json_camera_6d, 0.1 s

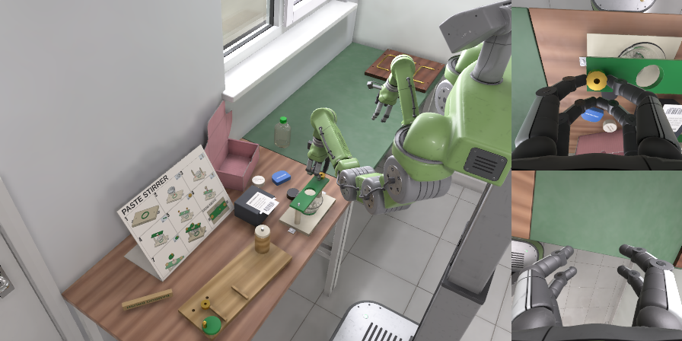R 499 -241 1783, -7 48 87, 28 -83 48, 66, tips 19 -41 147, 18 41 147, -18 41 147, -18 -41 146. L 236 10 1709, 0 74 67, -55 56 -62, 22, tips 18 19 146, 18 -19 146, -18 -5 142, -18 6 142. Base. Camera 1275, 0 -75 -67
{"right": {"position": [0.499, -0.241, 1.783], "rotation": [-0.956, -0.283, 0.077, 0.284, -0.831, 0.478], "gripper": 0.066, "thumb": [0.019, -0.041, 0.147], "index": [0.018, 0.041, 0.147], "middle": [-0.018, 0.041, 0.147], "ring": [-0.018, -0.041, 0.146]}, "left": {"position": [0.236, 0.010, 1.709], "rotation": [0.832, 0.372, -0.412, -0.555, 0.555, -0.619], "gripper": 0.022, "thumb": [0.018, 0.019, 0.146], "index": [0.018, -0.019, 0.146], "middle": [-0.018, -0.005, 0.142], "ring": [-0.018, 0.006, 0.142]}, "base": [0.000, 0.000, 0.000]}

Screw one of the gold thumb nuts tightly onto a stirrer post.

{"right": {"position": [0.499, -0.241, 1.782], "rotation": [-0.956, -0.282, 0.077, 0.284, -0.832, 0.477], "gripper": 0.066, "thumb": [0.019, -0.041, 0.146], "index": [0.018, 0.041, 0.147], "middle": [-0.018, 0.042, 0.147], "ring": [-0.018, -0.041, 0.146]}, "left": {"position": [0.244, 0.007, 1.714], "rotation": [0.419, 0.611, -0.671, -0.908, 0.278, -0.314], "gripper": 0.007, "thumb": [0.018, 0.002, 0.139], "index": [0.018, 0.005, 0.136], "middle": [-0.018, 0.004, 0.137], "ring": [-0.018, -0.004, 0.137]}, "base": [0.000, 0.000, 0.000]}
